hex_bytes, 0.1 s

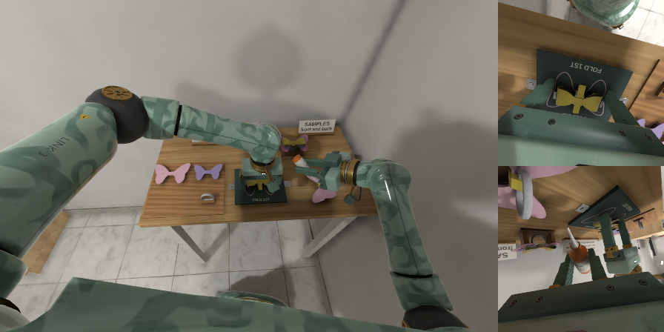R 164 462 347, -70 49 52, -60 -1 -80, 27. L 37 535 319, 1 100 0, -100 1 -5, 97. Base. Head 7 53. Camera 559, 0 80 60, 100 0 0

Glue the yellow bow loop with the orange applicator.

800800800800800800C597FB80973B80080080005C800800800800800
